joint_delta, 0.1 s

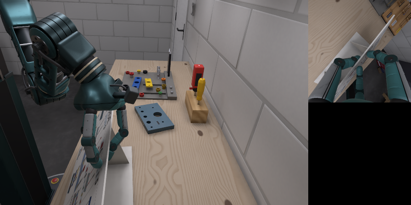R joints 52 40 101 27 -104 115, 431 -426 244, 7 -43 -90, -95 -30 7, 28, tips 0 -4 151, 26 15 153, -28 16 153. Torso joints 742. Base. Camera 514 -732 547, 4 86 -51, 100 -2 4

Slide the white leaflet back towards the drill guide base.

R496495511501500510496t500509492i500500500m504499500 B500500500
